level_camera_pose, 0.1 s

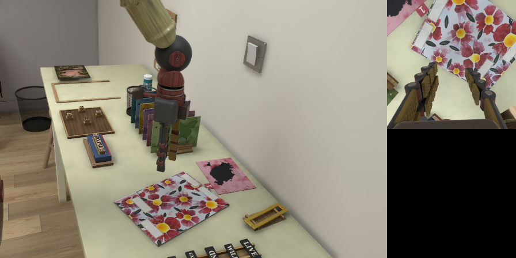R -21 493 767, 0 100 1, -22 1 -98, 49. Camera 596, 5 46 89, 99 -11 0
R495623442500600501478501402049

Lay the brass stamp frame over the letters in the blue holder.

R510624434501600500503500400049
